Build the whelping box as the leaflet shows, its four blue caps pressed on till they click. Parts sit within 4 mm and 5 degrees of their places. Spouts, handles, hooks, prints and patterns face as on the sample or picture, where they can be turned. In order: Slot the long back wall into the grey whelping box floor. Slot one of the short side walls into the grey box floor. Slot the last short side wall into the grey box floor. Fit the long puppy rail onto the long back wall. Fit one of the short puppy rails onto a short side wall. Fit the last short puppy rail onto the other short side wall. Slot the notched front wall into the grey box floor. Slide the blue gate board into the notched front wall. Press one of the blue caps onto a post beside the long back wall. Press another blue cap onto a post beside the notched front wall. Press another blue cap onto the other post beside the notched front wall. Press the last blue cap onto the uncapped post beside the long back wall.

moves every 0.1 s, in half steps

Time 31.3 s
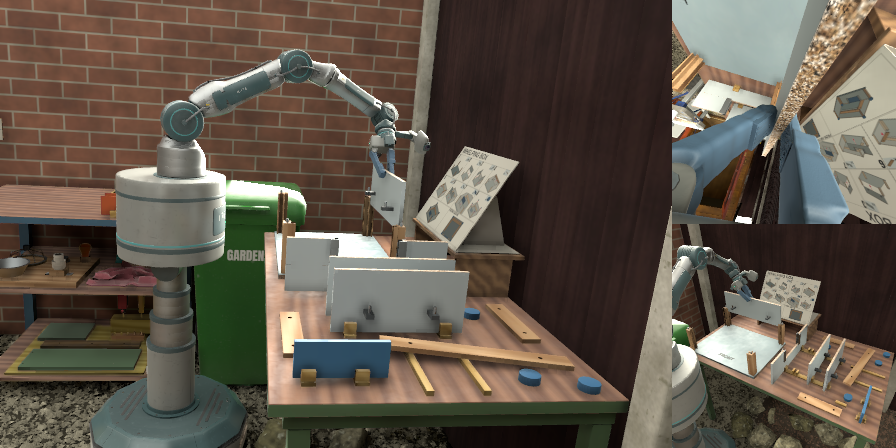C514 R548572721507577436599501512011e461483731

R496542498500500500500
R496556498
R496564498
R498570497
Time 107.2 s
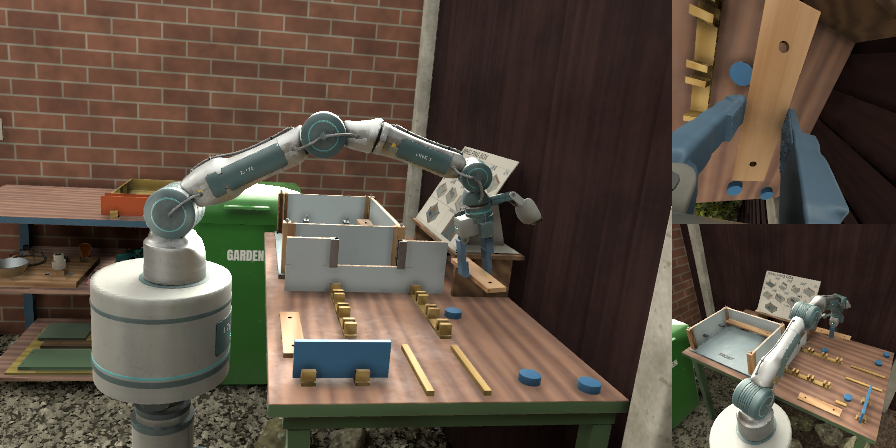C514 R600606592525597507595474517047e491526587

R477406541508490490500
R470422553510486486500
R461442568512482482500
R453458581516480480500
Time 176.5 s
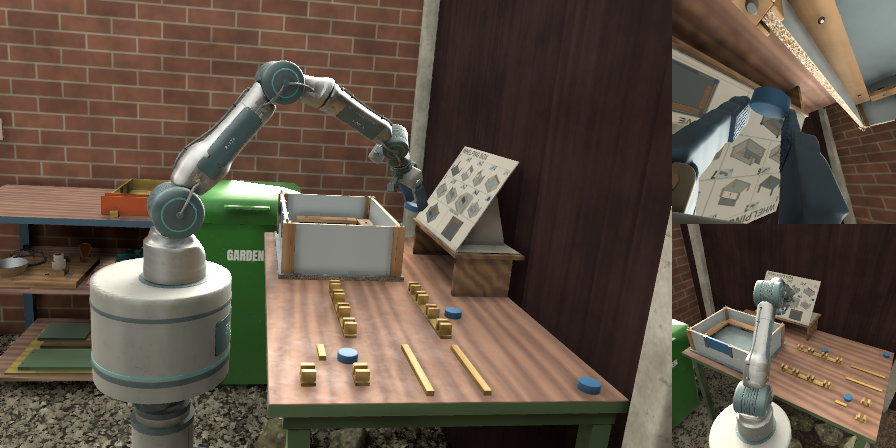C514 R563584685532576556435475572041e461498612

hold
hold
hold
B499502500
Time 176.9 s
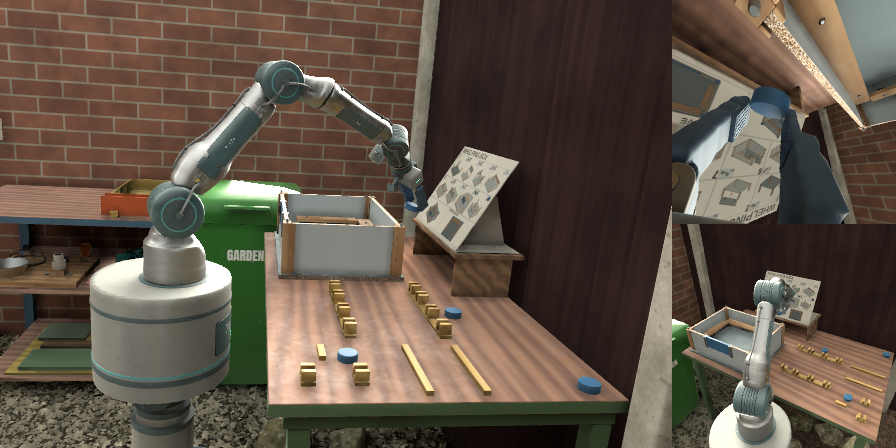C514 R563584685532576556435475572041e461498612

B497512500
B493527500
R497498502499500498500 B490542500
B488549501
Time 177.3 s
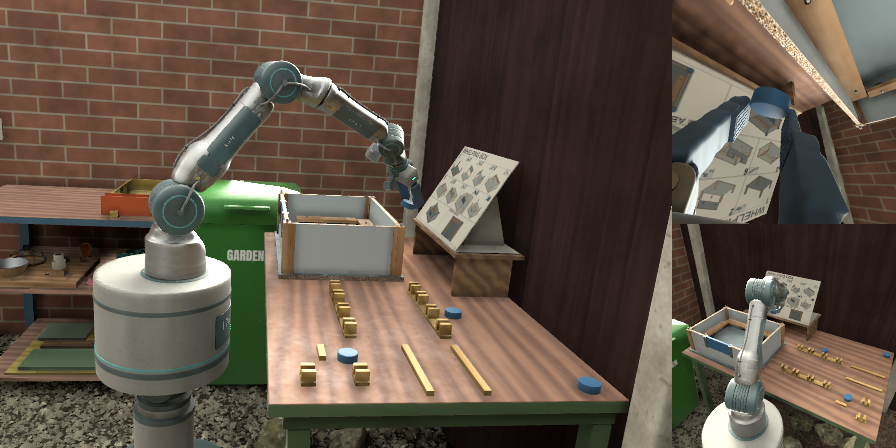C514 R561583694532576557435474571041e459498622

B488548501
B491538500
B495521500
hold
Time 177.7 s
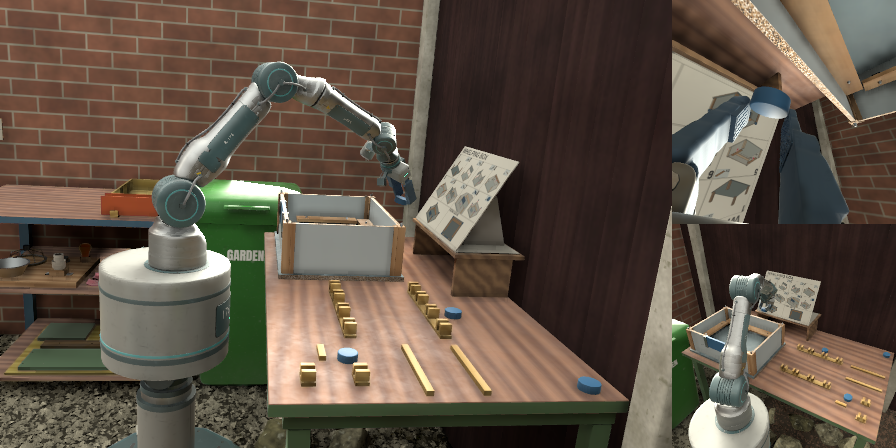C514 R558584711533576556435475572041e456497637

hold
hold
R496498505
hold
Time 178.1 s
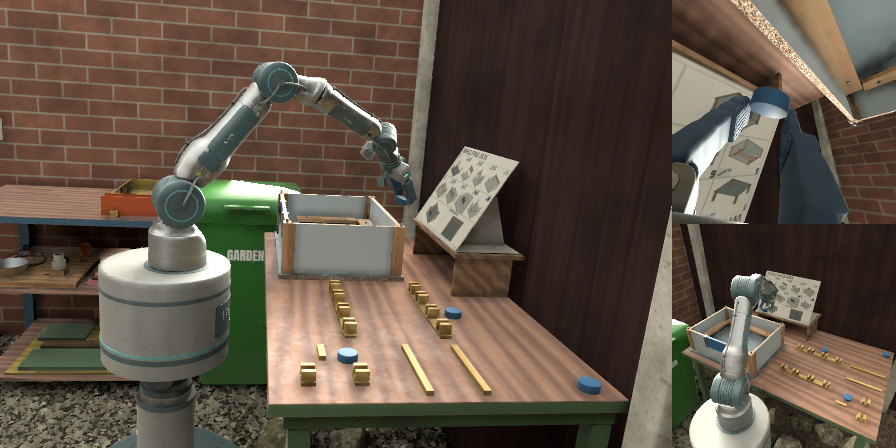C514 R558584710533576556435475572041e456498637

hold
hold
R495496510
R490496525499498498500
R484498549498498494500
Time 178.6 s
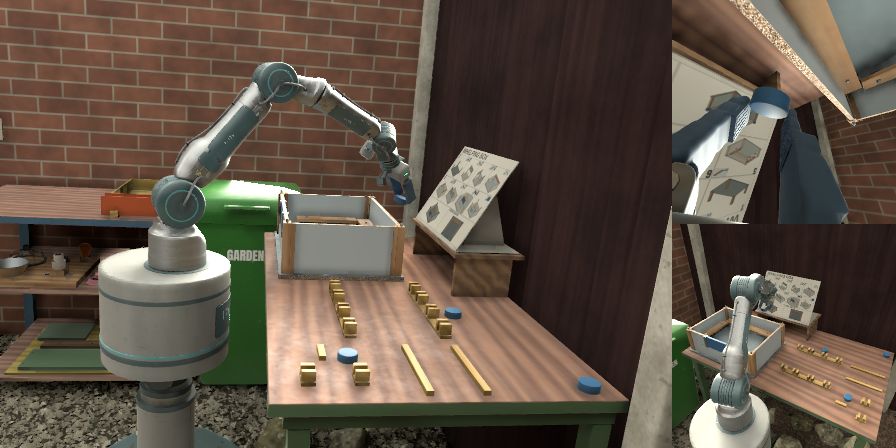C514 R557583713533576556434475571041e455498639

R480498568497496492500
R475498586496496491500
R472496600498494489500
R471496605498494489500
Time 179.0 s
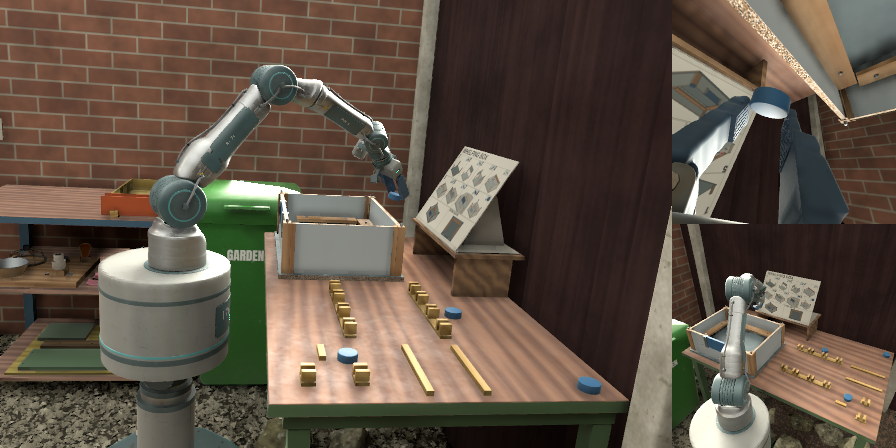C514 R553584730536575555431482570041e454500647

R471494605498494489500
R471496605498494489500
R469494606500494488500
R468496605500494488500
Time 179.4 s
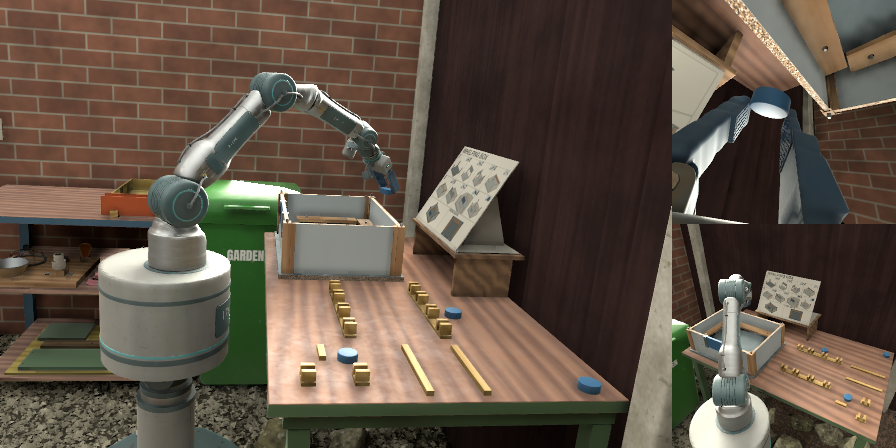C514 R548584752539574555427488567041e453505658

R468494605500494488500
R471496605498494489500
R470498603498494489500
R471500595501494490500
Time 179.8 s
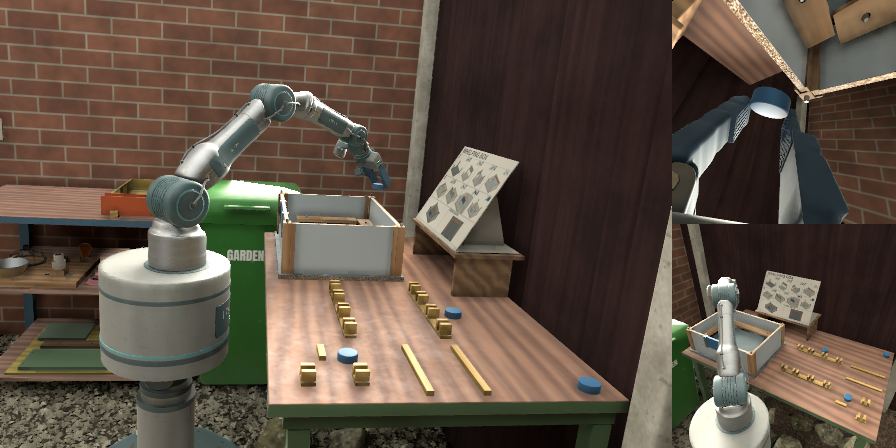C514 R542584771542572555424494565041e451513670

R475504583502494492500
R482508560500496493500
R486512540501496494500
R491510520
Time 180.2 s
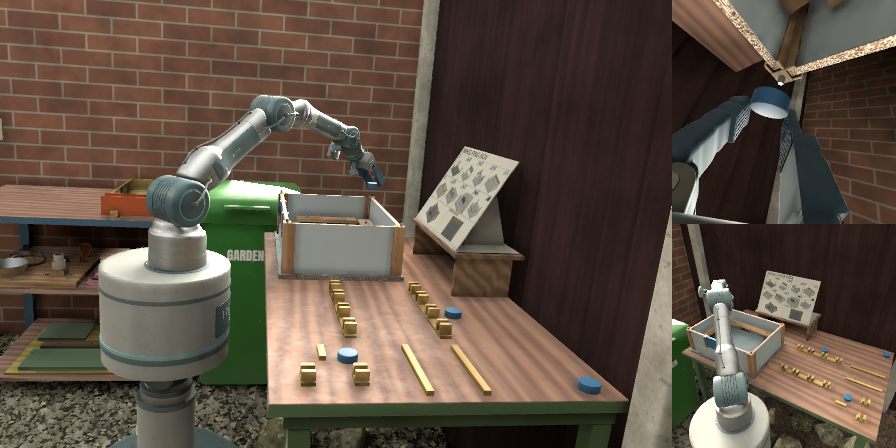C514 R538586787544570556422499562041e451520678

R494508506
R497502499500500500500
hold
hold
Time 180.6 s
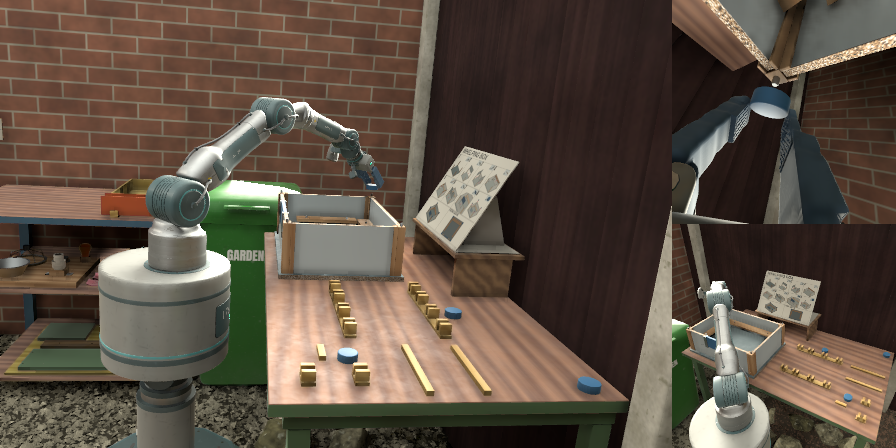C514 R538588789544570557421499562041e451522679

hold
R498506497
R498514497
R501520497
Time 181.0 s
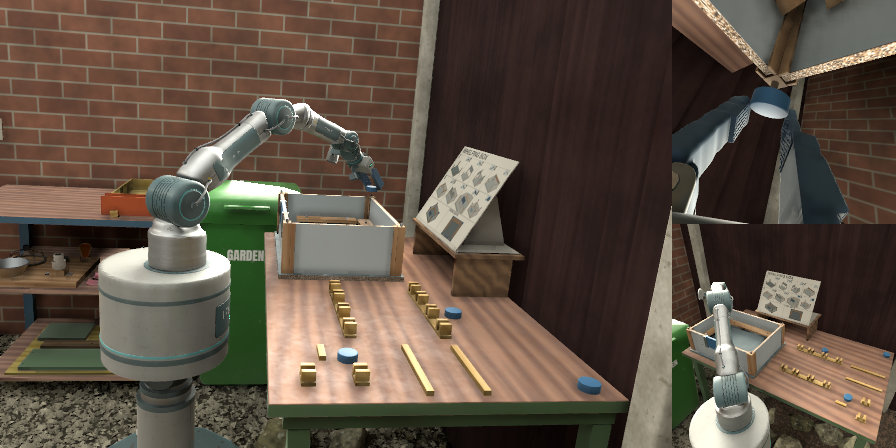C514 R538590789544570557421499562041e451522679

R501518497
R498518497
R496514498
R497514499
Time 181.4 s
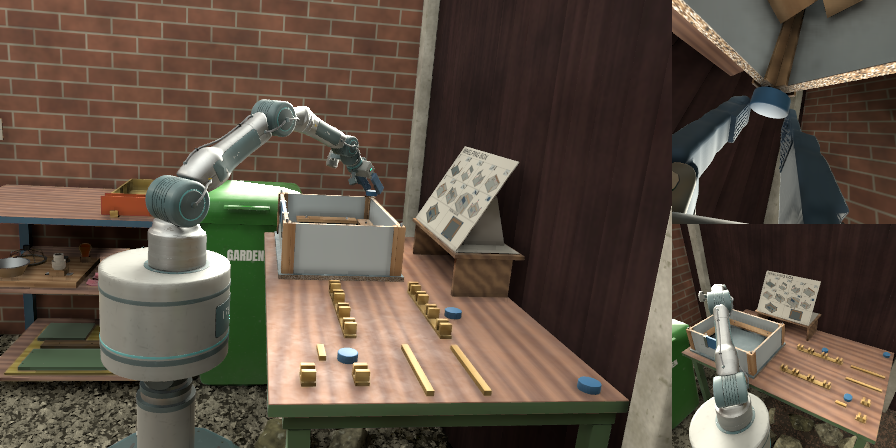C514 R538594789544570557421499562041e452523679

R499514498
R497510499
R497514499
hold
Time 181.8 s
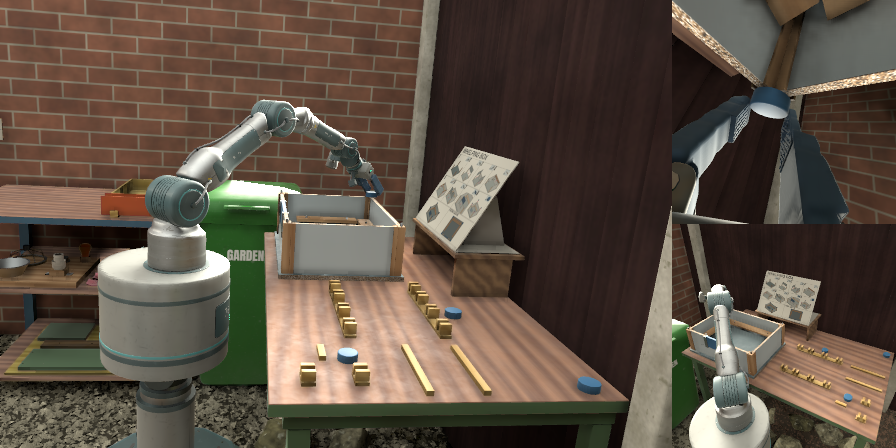C514 R538595789544569557421500562041e452524680

hold
R499508498
R499502498
R499498498
R497494499
hold
R497492499
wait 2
R497494499500500500511
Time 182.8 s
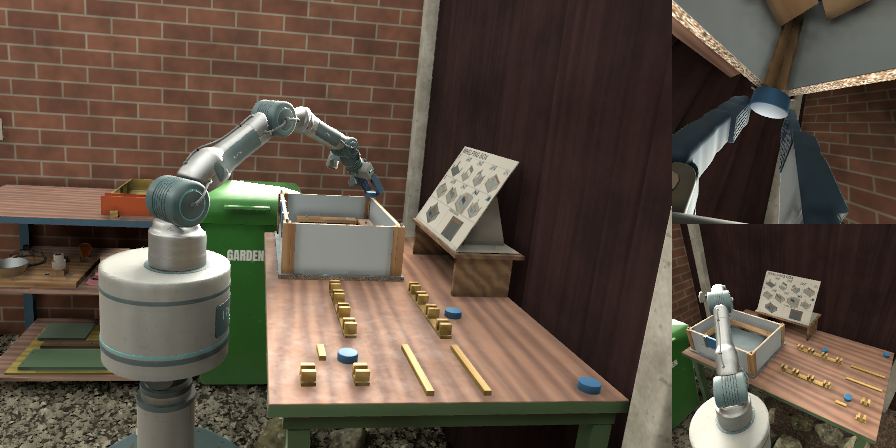C514 R538595789544570557421499562041e452523679

R497496502500500500519
hold
hold
hold
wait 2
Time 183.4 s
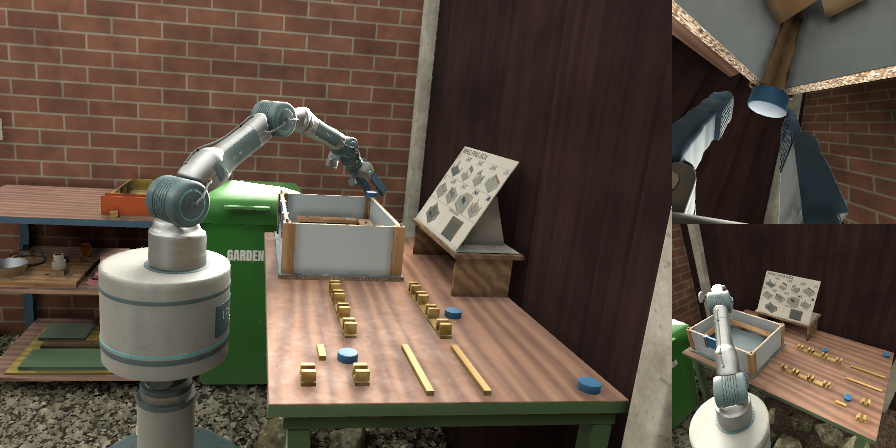C514 R538595789544570557421499562061e452524680

R495486496
R493474493
R493460483
R498456468501502502500
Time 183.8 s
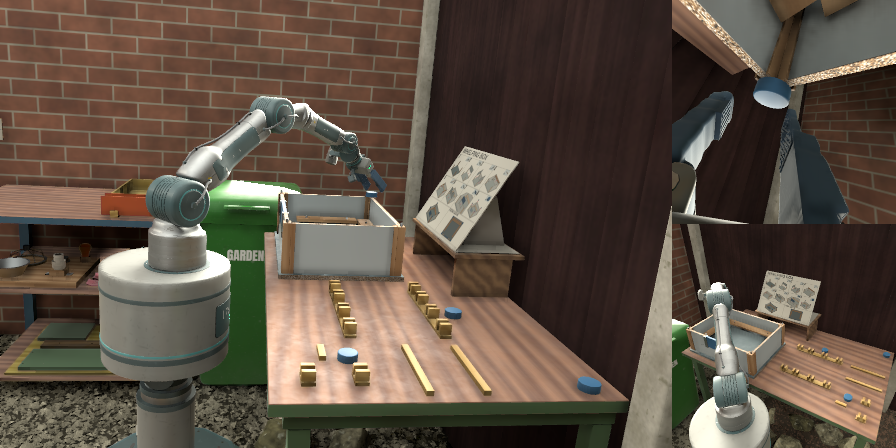C514 R537590787544570557421499562061e451521678

R504460445502502506500
R510468424501502509500
R520480406501504509500
R522492395502504511503
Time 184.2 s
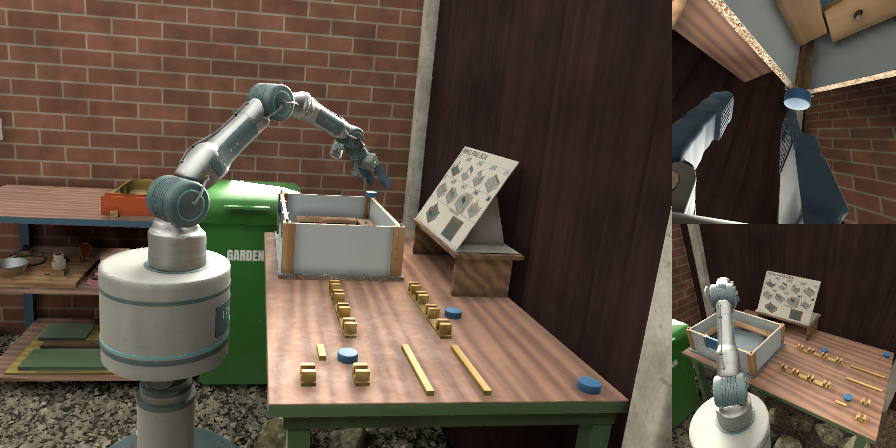C514 R540585771541571557423494564061e450511669

R525502388502506511500
R527504387501506509500
R525506388502506506500
R525504388502506506500
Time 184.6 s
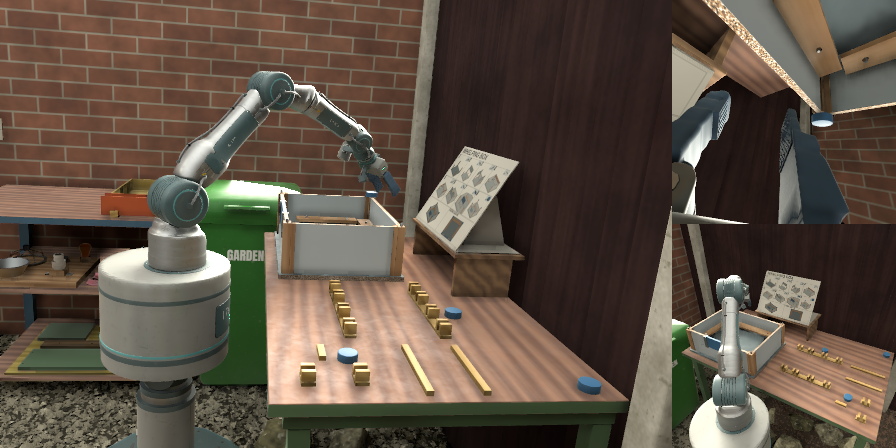C514 R546586748539572557426488566064e451503657

R525504388502508506500
R525504388501508504503
R527506387499508503500
R527504387499508503500
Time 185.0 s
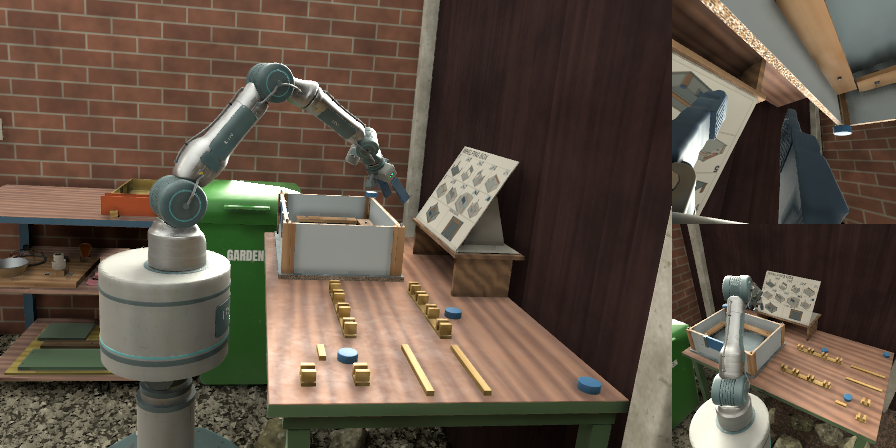C514 R552587726540573555430485570067e452498646

R527506387499510503500
R527504387498510501500
R525506385497510499500
R527504387496510498500
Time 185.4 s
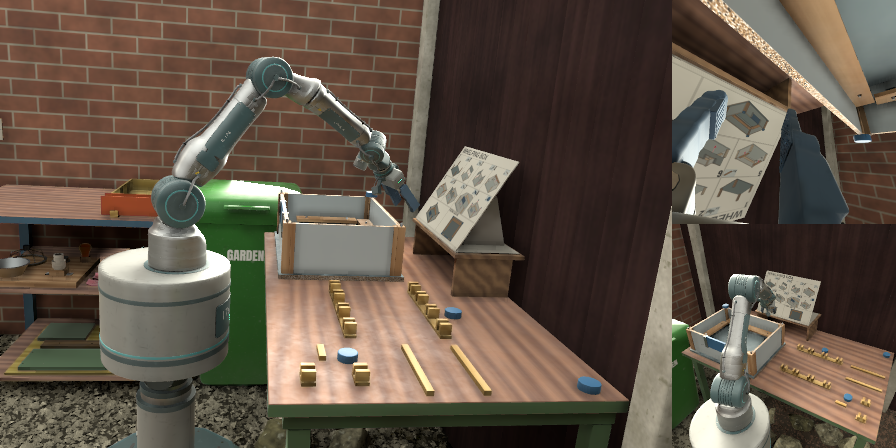C514 R557589702543574552435485575067e452495636

R527506387496510498500
R527506387496512498500
R525506385496512498500
R527504387496512498500
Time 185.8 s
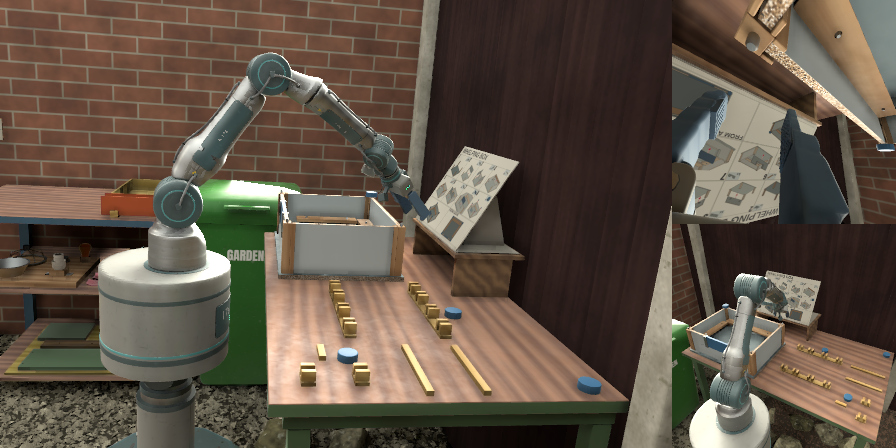C514 R563590679548574547441488580067e452493628

R527508387495512496500
R527512387493512497500
R526520390493512497500
R525528393494510499500
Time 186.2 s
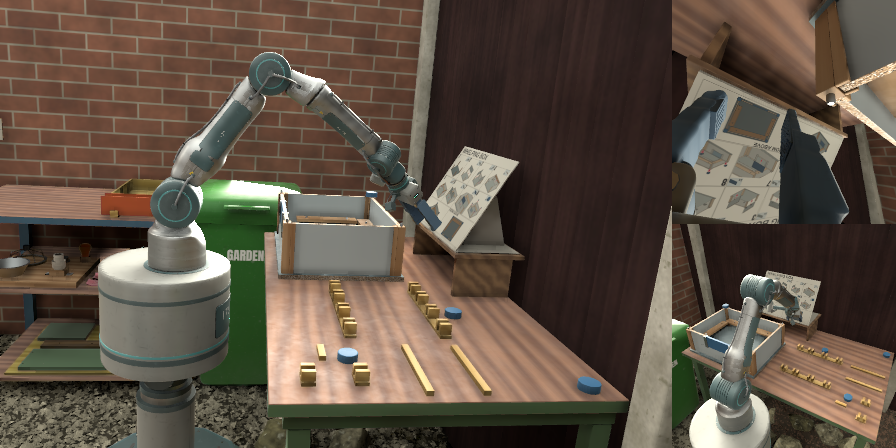C514 R569594657553574540447492585067e454493621

R523540396494510499500
R523546396494510499500
R523552399494512499500
R522556402494512499500
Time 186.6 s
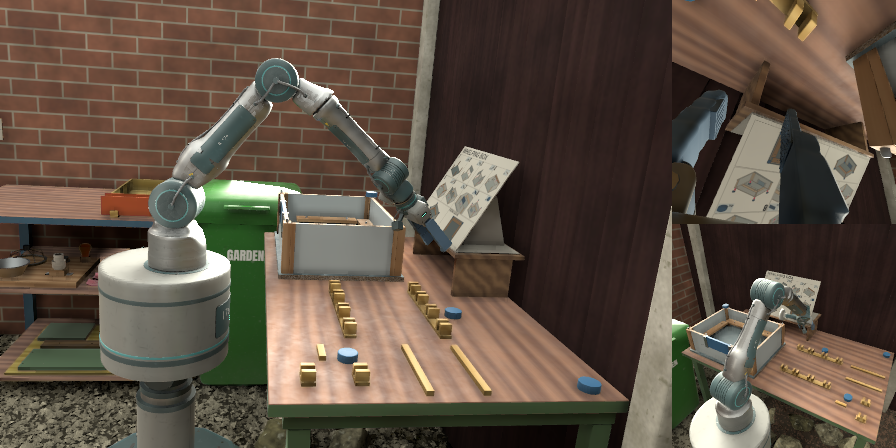C514 R574604636556575534453495588067e460497614

R521560405494510499500
R521562408494508499500
R521564408496510501500
R519564411496510501500
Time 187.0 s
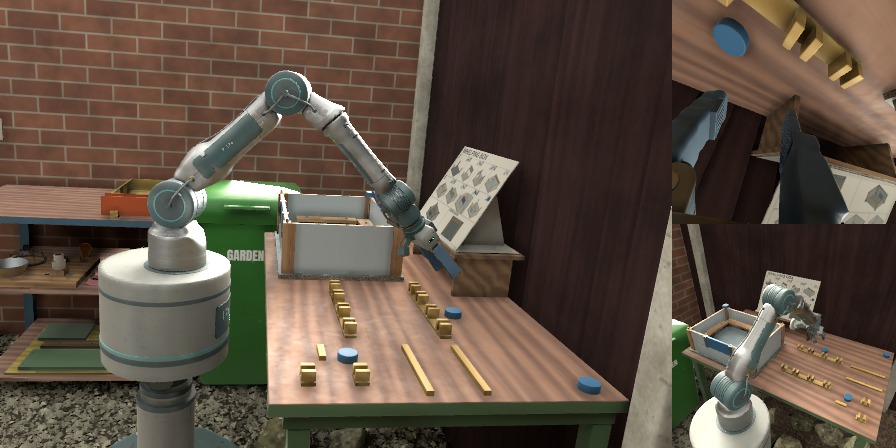C514 R578616619558576529458497591067e468504606

R517558420496508501500
R514550431497506499500
R510534450497506499500
R505522468
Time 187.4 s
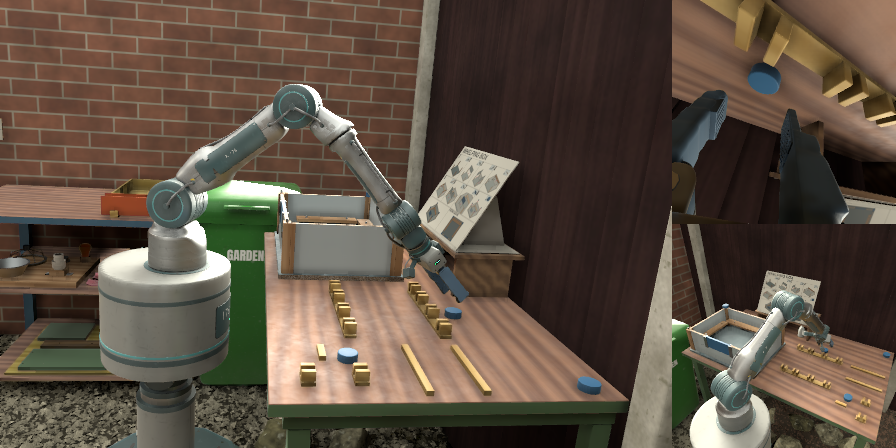C514 R582627604559577525462499593067e474511600

hold
R499502496
hold
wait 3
R498496504
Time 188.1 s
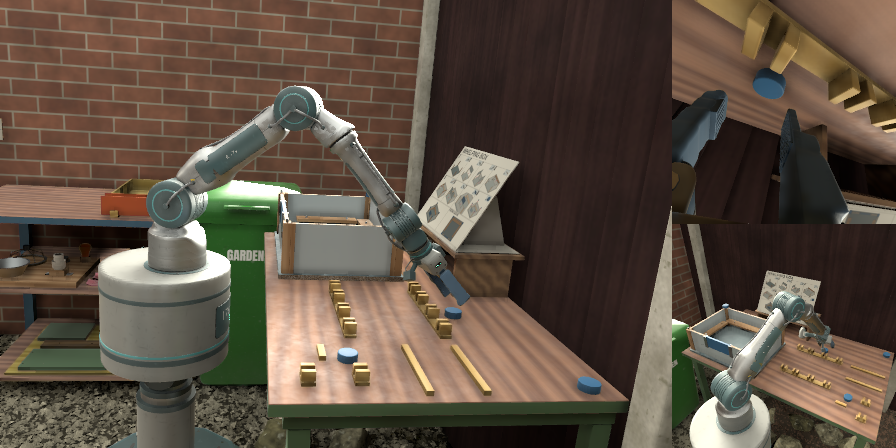C514 R582628603559577524463499593067e475512599

hold
R498498504
hold
hold
hold
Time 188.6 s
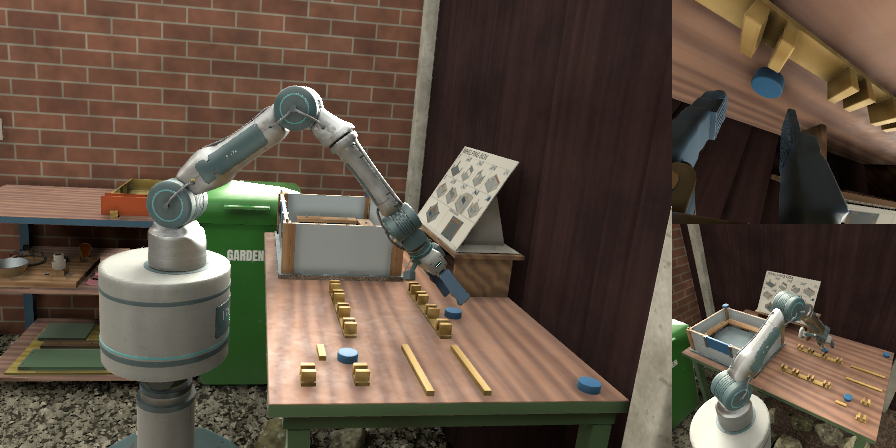C514 R582628603559577524463500593067e475512599

R500504500
R504512499500500500492
R510524501
R514532500
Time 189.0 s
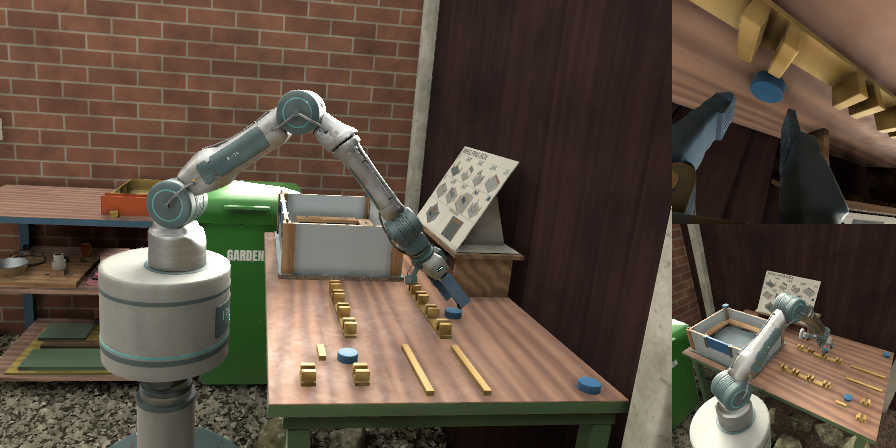C514 R584632603559577524463499593059e477514599

R511532498
R507526496500500500496
R502516496
R501508494
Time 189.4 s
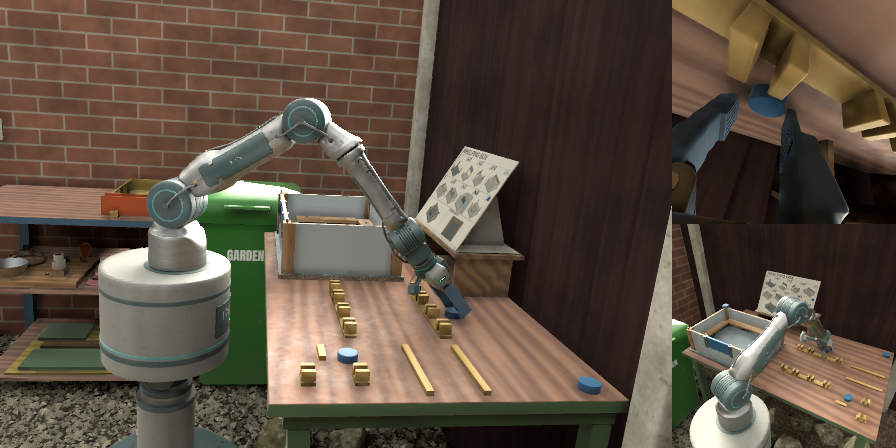C514 R585637602558577524463499593055e480519598

hold
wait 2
R498498501500500500460
R498500501500500500460
R498500501500500500460
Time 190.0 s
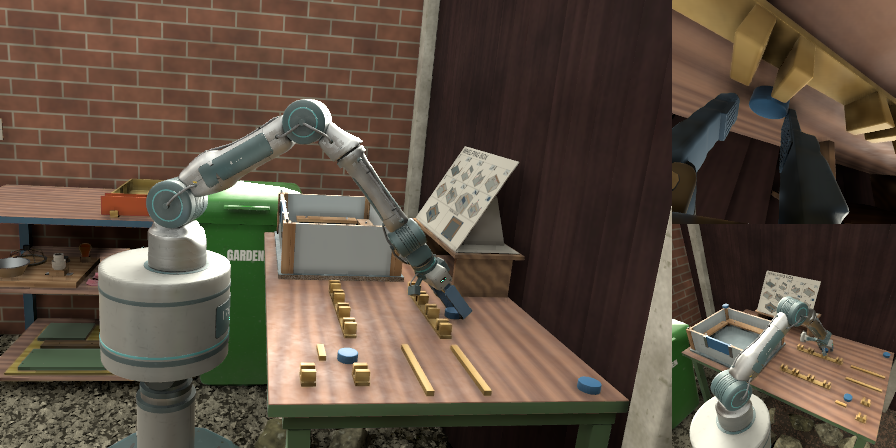C514 R586638602558577524463499593053e480520598

R497498502499500498460
R497496502501500497490
R498496501502500499490
R497498499500500500490
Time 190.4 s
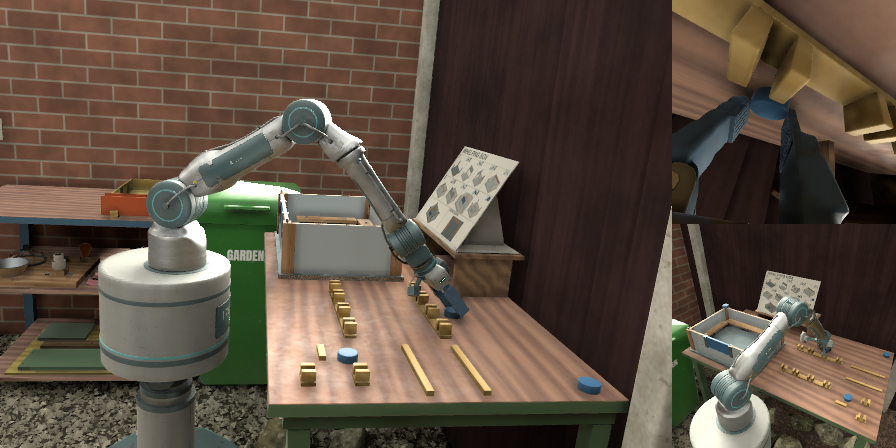C514 R585638602559577524463499593042e480520597

hold
hold
hold
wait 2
R498492501
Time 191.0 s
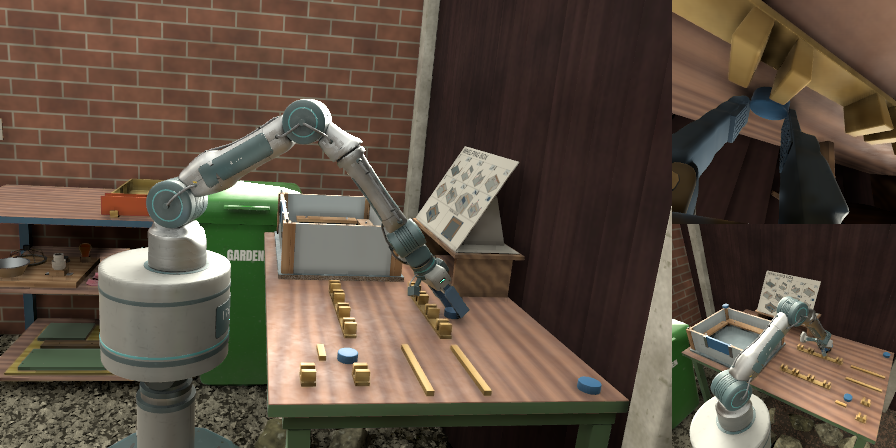C514 R585638602559577524463499593042e480520598

R498484501
R494468506
R487454513501500502500
R477440527501498502500
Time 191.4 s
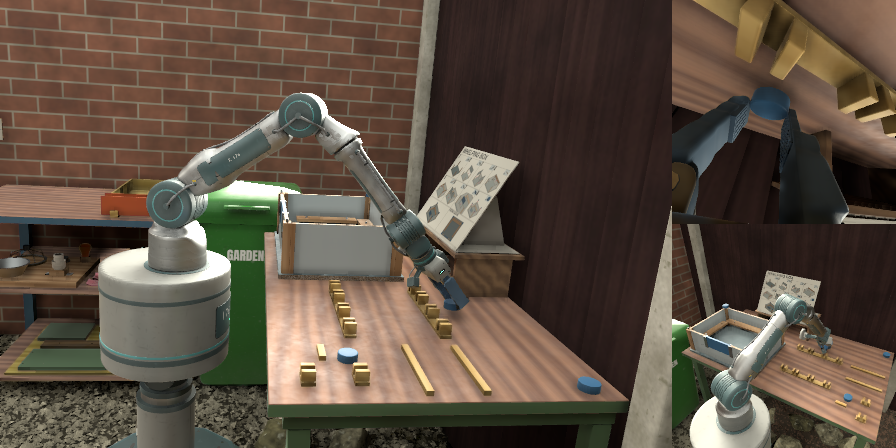C514 R584631603559577525463499593042e478516598

R467432541502494503500
R456428557503492505500
R447428568504492507500
R441432577504492507500
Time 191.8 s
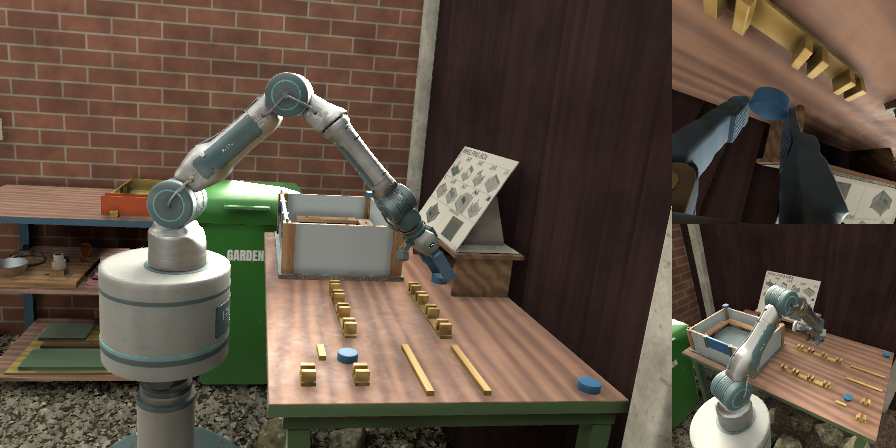C514 R575617615555578529459496591042e469505604

R439436578506490506500
R437438582507488507500
R437438582507488507500
R435438580505490508500
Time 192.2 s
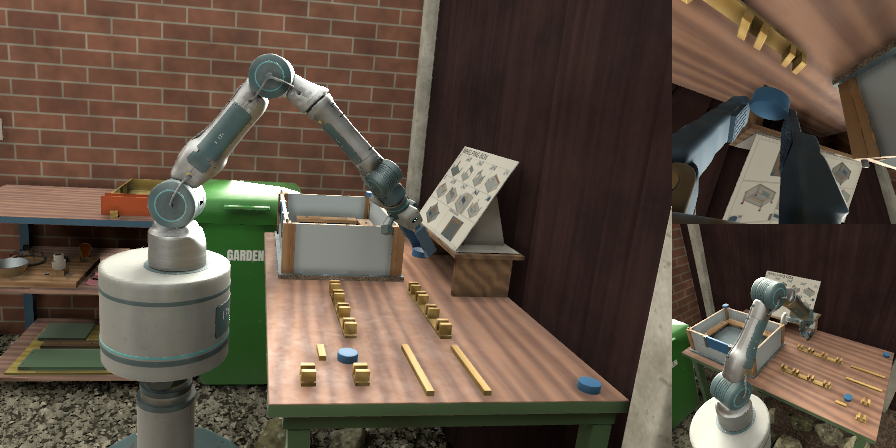C514 R563604632549579536453490587042e457495610

R435438580507490507500
R435438580507488507500
R434442582508488509500
R433452584507488510500
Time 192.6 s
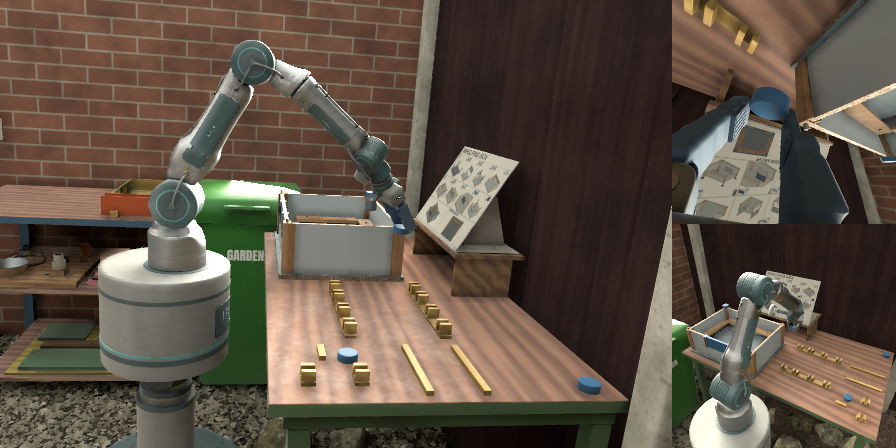C514 R550592649542580543447483583042e445487615

R430462586507488510500
R429474589507488510500
R426484591507488510500
R427490593507488510500
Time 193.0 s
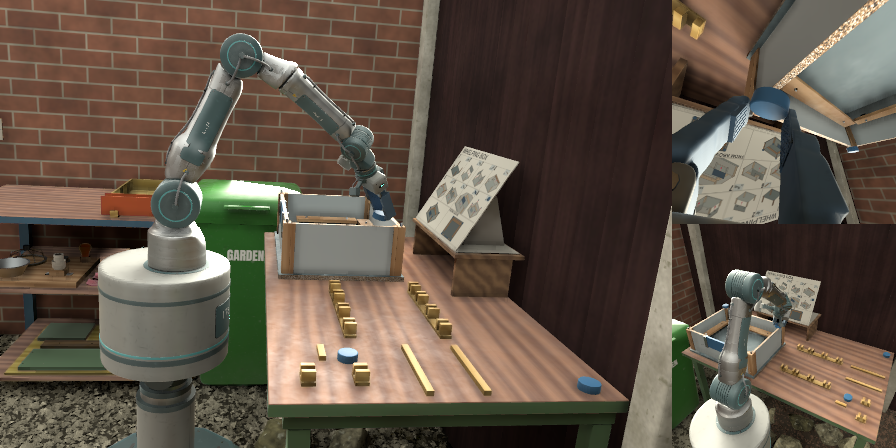C514 R535588667533581548442477578042e436484619

R427494593505488508500
R426492591505488508500
R426494591504488509500
R426494591503488508500
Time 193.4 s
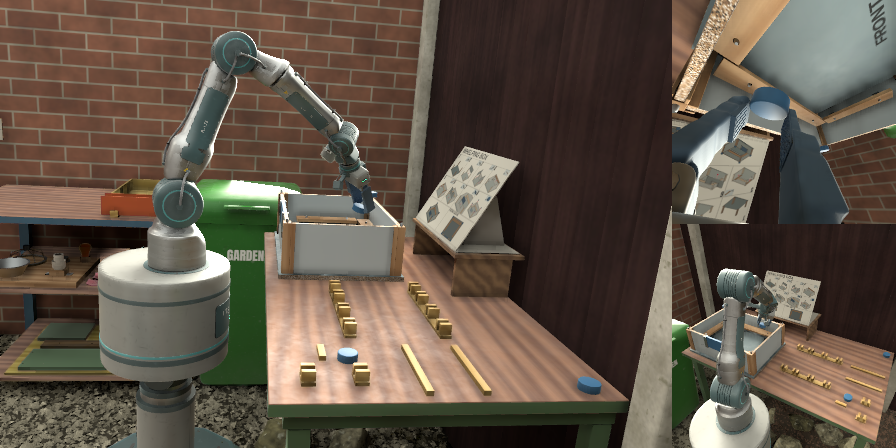C514 R521587686524582552438472573042e430482623

R426494591502490506500
R426492591501490504500
R428492590501490504500
R428494590499490503500
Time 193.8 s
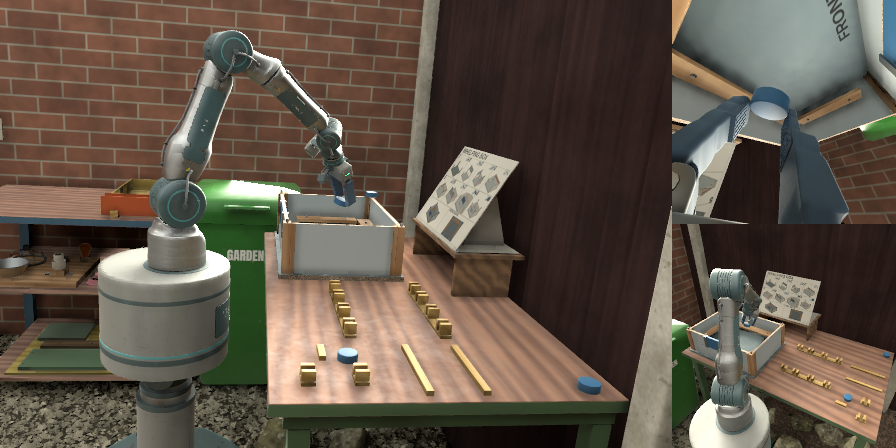C514 R508587703519583553434470569042e426481628

R429494589499492503500
R429492589500492500500
R428492588499492498500
R428494588497492495500
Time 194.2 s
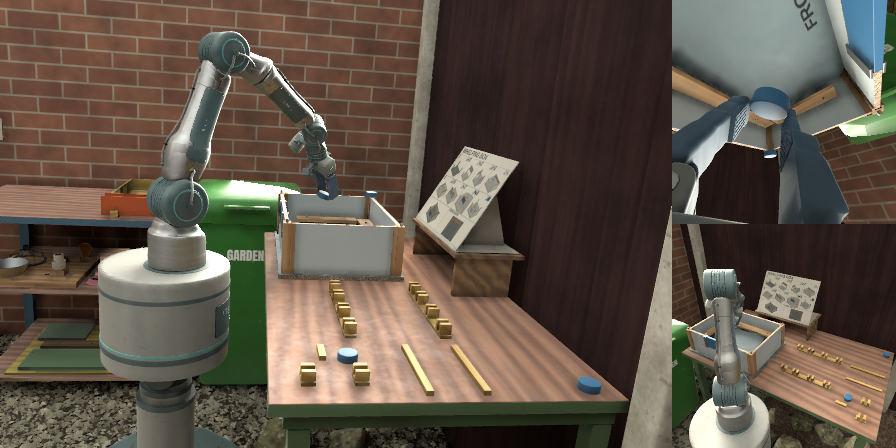C514 R492586724516584552430472566042e422481634

R429494589496494493500
R430492591497494492500
R429492589499496491500
R432492585500496488500
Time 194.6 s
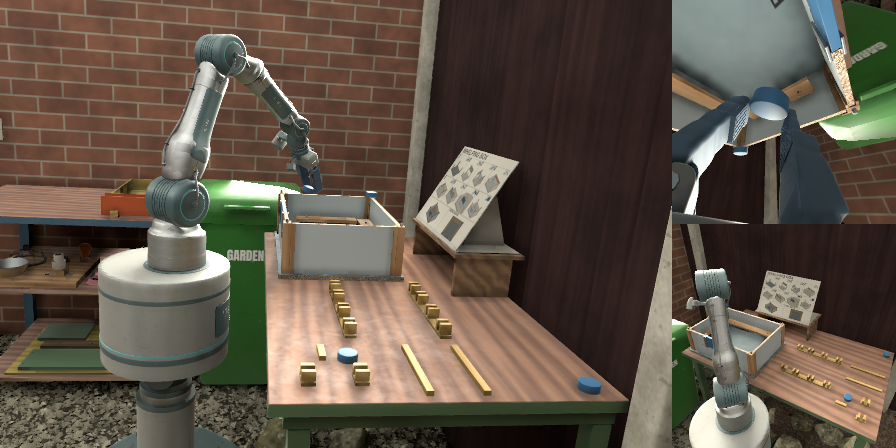C514 R478585743520584550427478564042e419482641

R435492583498496487500
R438492581498496487500
R439492578500498486500
R439494575499498484500
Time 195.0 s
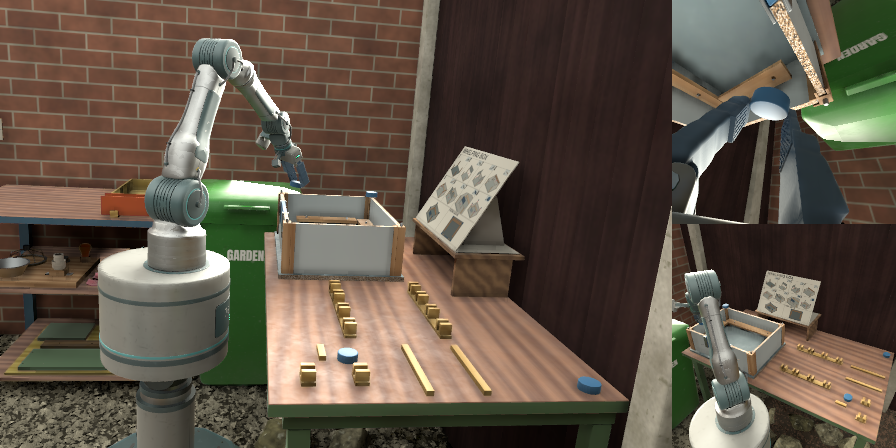C514 R465584760527582550423487563042e415485649

R441494574501498483500
R444498572501498483500
R450500566502498482500
R460506552503498486500
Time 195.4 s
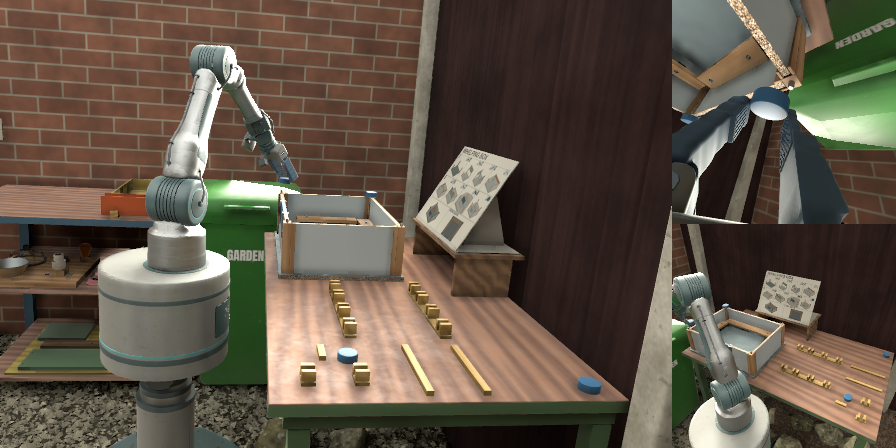C514 R454585775537579550422498562042e411488659

R471510536502498492500
R485510517501500494500
R493510504
hold
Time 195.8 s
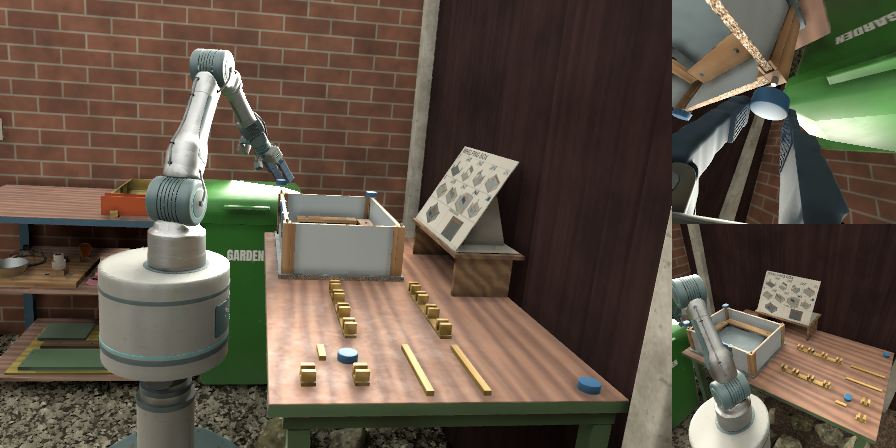C514 R452588779539577550422500562042e409491664

hold
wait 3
R498498497
R498498494
hold
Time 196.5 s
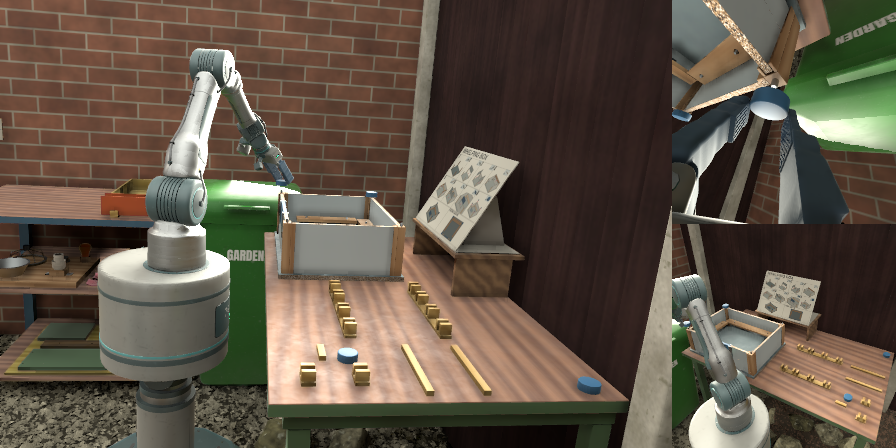C514 R452588778539577550421500562042e409491664

hold
hold
R499504498
R498514497
R498520497500498500500
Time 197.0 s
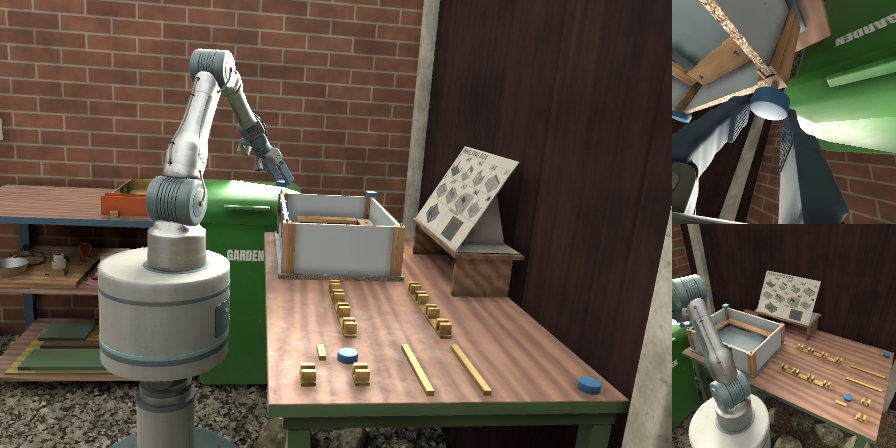C514 R452589778539577550421500562042e409491664

R498522497
R501518497
R501514497
R499512498
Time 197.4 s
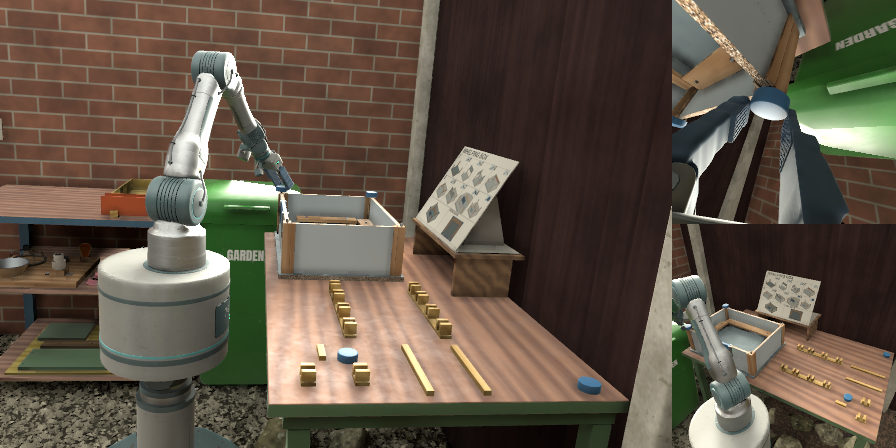C514 R452593778539577550421500561042e410492666

R498514497
R499512498
R499512498
hold
